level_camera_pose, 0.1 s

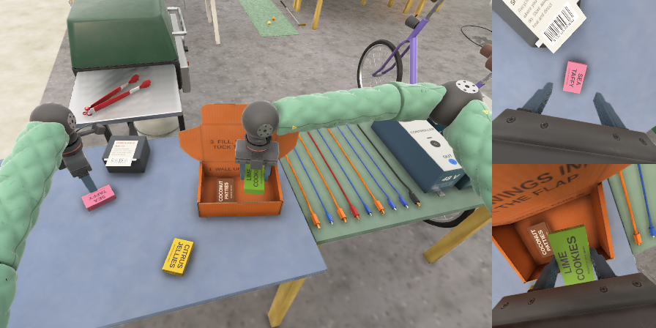R 54 632 516, 0 100 -1, 100 0 -4, 56. L -423 652 506, 0 100 0, 59 0 -81, 78. Base. Camera 759, 4 75 66, 100 -5 0
R514658379500600499600500496056 L394663376500600500559500419078 B500500500

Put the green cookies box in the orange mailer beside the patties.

R515667384500600500600500504055 L394663377500600500559500419078
